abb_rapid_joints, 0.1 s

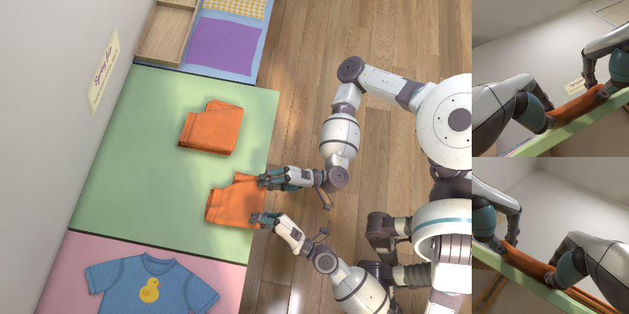R joints 84 45 -95 131 -59 -77 98, 633 -8 794, 88 22 -42, 41 10 91, 3, tips 21 45 153, 25 69 155, 6 67 156. L joints 21 23 -14 134 -37 -16 53, 635 127 798, 88 -22 -42, -41 9 -91, 3, tips 21 -42 154, 29 -65 156, 6 -65 155. Torso joints 284. Base. Camera 654 874 2389, 5 -52 -85, -98 -19 6
T_ROB_R: MoveAbsJ [84.3,45.3,-94.7,131.4,-58.6,-76.9,98.2], vmax, fine, tool0;
T_ROB_R: g_MoveTo 2.5;
T_ROB_R: Set_thumb [20.9,45.1,153.1];
T_ROB_R: Set_index [25.0,68.7,155.1];
T_ROB_R: Set_middle [6.4,67.4,155.7];
T_ROB_L: MoveAbsJ [21.1,23.4,-13.8,133.9,-37.2,-16.4,53.4], vmax, fine, tool0;
T_ROB_L: g_MoveTo 2.6;
T_ROB_L: Set_thumb [21.1,-42.2,153.6];
T_ROB_L: Set_index [29.1,-65.4,155.7];
T_ROB_L: Set_middle [5.6,-65.0,154.7];
Set_torso [284.1];
Set_base [0.0,0.0,0.0];

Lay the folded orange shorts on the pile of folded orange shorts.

T_ROB_R: MoveAbsJ [85.6,45.6,-93.6,131.9,-56.0,-76.2,97.7], vmax, fine, tool0;
T_ROB_R: g_MoveTo 0.0;
T_ROB_R: Set_thumb [24.7,75.5,140.6];
T_ROB_R: Set_index [28.3,45.6,145.4];
T_ROB_R: Set_middle [6.4,55.0,149.0];
T_ROB_L: MoveAbsJ [23.7,25.5,-15.3,134.5,-35.3,-19.8,53.2], vmax, fine, tool0;
T_ROB_L: g_MoveTo 0.0;
T_ROB_L: Set_thumb [25.0,-74.4,141.6];
T_ROB_L: Set_index [28.4,-40.8,145.2];
T_ROB_L: Set_middle [6.5,-54.8,149.2];
Set_base [0.2,0.0,0.0];
